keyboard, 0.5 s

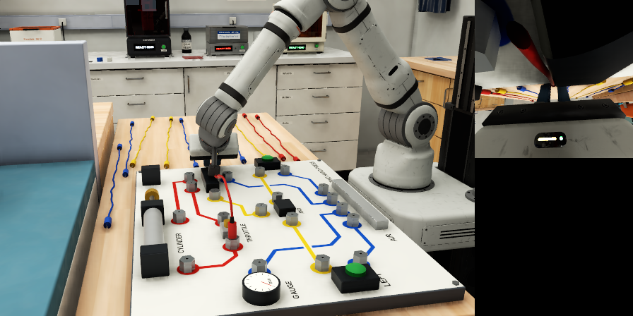R -66 386 1127, -10 71 70, -99 0 -14, 12. Base. Camera 402, 0 31 95, 100 0 0

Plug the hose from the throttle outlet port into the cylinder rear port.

> r57 s24 k4 e4 j8 x12
